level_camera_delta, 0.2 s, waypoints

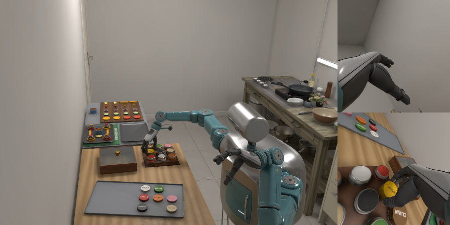R -89 1003 1799, 0 100 0, -70 0 -72, 52, tips 14 12 124, 24 80 125, 6 79 125. L 195 590 931, -76 46 -47, 38 89 27, 96, tips 15 12 123, 21 -106 124, 4 -106 125. Base. Camera 1059, 1 38 92, 100 -3 0

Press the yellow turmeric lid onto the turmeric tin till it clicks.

R500499500500500500504t501499500i500502500m500503500 L500500500 B500500500
